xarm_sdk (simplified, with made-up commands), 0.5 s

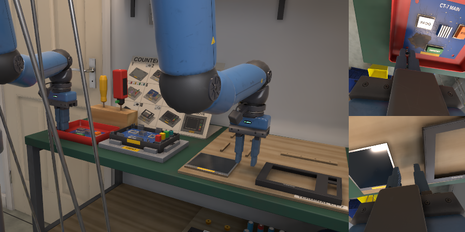R 477 -258 49, 0 0 -100, 0 -100 0, 30. L 444 371 39, 0 0 -100, 2 -100 0, 8. Base. Camera -306 -431 357, 87 43 -25, 46 -89 4
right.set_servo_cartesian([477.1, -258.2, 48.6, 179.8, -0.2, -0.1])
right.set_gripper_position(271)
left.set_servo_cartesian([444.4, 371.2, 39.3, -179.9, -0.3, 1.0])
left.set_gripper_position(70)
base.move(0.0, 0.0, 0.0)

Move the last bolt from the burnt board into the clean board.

right.set_servo_cartesian([477.0, -258.3, 48.7, 179.8, -0.2, -0.1])
left.set_servo_cartesian([476.2, 308.8, 93.3, -179.8, -0.3, 0.6])
left.set_gripper_position(0)
base.move(-0.1, 0.0, 0.0)
